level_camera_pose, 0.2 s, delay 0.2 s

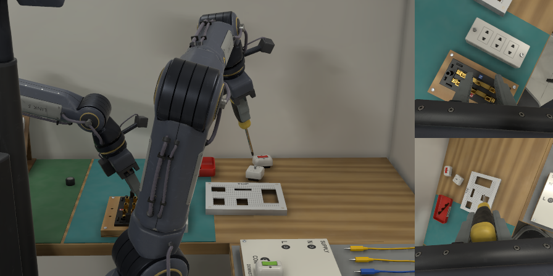R 74 435 1329, 23 87 44, 41 33 -85, 29. L -161 648 1373, 39 91 15, 41 -2 -91, 36. Base. Camera 726, 0 35 94, 100 0 0
R519609582523587544541533415029 L460662593539591515541498409036 B500500500

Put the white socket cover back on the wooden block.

R519609582523587545541533415000 L472663591519592533587501450076
